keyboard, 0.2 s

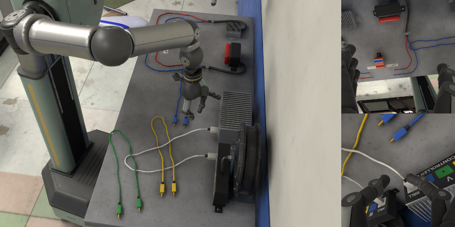R 95 946 887, 11 99 -10, 67 1 74, 26, tips 0 -23 145, 23 103 129, 0 21 146, -23 103 129. L 189 708 1291, 0 100 0, -35 0 -94, 126, tips 0 76 145, 23 -74 147, 0 -74 147, -23 -74 147. Base. Camera 1899, 1 73 68, 100 -1 0

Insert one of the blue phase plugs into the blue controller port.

R> a13 w15 e13
